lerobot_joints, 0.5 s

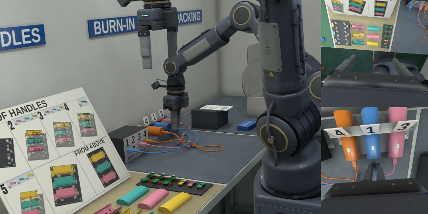R joints -3 48 -12 72 -12 57 1, 594 -258 51, 5 0 -100, 1 -100 0, 11. L joints -17 -1 0 87 -19 99 15, 353 240 360, 0 0 -100, 0 -100 0, 110. Torso joints 468. Base. Camera -199 1194 488, 50 -84 -21, -87 -49 -6
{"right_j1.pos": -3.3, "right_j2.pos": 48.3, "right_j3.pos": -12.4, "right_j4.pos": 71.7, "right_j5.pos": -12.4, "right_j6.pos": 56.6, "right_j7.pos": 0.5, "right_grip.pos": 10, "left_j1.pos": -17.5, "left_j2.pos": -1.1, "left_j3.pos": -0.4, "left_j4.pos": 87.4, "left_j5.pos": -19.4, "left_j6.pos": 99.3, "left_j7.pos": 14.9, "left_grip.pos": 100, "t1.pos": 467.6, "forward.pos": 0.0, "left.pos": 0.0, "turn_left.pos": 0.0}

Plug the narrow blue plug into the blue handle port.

{"right_j1.pos": -2.8, "right_j2.pos": 50.2, "right_j3.pos": -12.1, "right_j4.pos": 68.0, "right_j5.pos": -12.1, "right_j6.pos": 58.4, "right_j7.pos": -0.1, "right_grip.pos": 0, "left_j1.pos": -17.5, "left_j2.pos": -1.1, "left_j3.pos": -0.4, "left_j4.pos": 87.4, "left_j5.pos": -19.4, "left_j6.pos": 99.3, "left_j7.pos": 14.9, "left_grip.pos": 100, "t1.pos": 467.5, "forward.pos": 0.0, "left.pos": 0.0, "turn_left.pos": 0.0}
